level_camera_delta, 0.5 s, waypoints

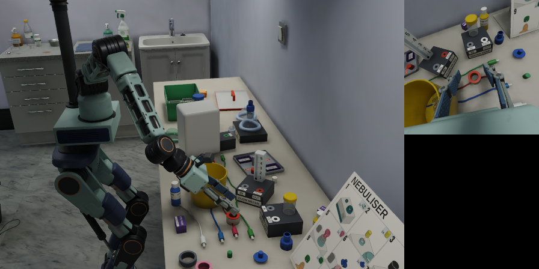R 71 717 1012, 72 69 5, 7 0 -100, 66. Base. Camera 793, -1 43 90, 100 2 0

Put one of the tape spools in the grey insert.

R500536499500500500500
